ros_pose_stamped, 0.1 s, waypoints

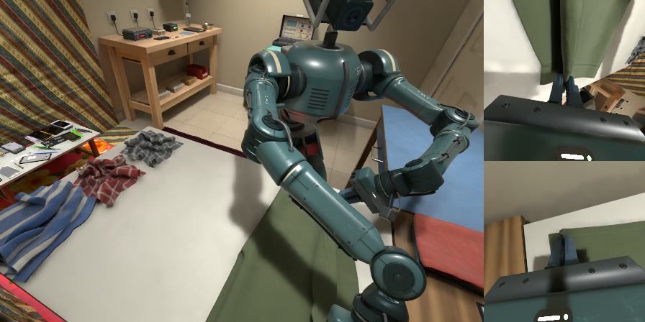R 719 -367 814, 46 -48 -74, -72 -69 0, 5. L 378 -107 803, -49 -41 -77, -59 -50 64, 8. Base. Camera 687 -545 1275, -72 31 -62, 34 94 7
right_pose: {position: {x: 0.7193, y: -0.3672, z: 0.8136}, orientation: {x: 0.859, y: -0.365, z: 0.331, w: 0.141}}
right_gripper: {position: 0.0049}
left_pose: {position: {x: 0.3777, y: -0.1071, z: 0.8033}, orientation: {x: 0.853, y: -0.397, z: -0.142, w: 0.307}}
left_gripper: {position: 0.0084}
base: {forward: 0.0000, left: 0.0000, turn_left: 0.000}

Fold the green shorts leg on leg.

right_pose: {position: {x: 0.7251, y: -0.3629, z: 0.8036}, orientation: {x: 0.859, y: -0.366, z: 0.331, w: 0.138}}
right_gripper: {position: 0.0068}
left_pose: {position: {x: 0.3810, y: -0.1040, z: 0.7973}, orientation: {x: 0.853, y: -0.397, z: -0.141, w: 0.307}}
left_gripper: {position: 0.0051}
base: {forward: -0.0003, left: 0.0002, turn_left: 0.000}
